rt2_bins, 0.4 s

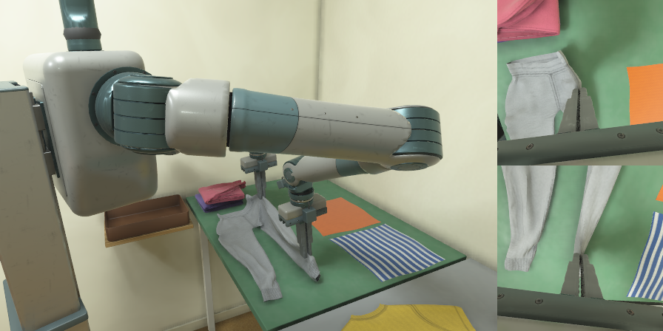R 513 -178 851, 10 -3 -99, 96 -27 10, 4. L 642 167 879, 10 3 -99, 96 -27 9, 3. Base. Camera -127 -736 1414, 58 74 -33, 78 -63 -3

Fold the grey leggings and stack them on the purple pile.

0 94 136 136 120 100 128 242 88 137 138 137 99 127 255 128 128 128
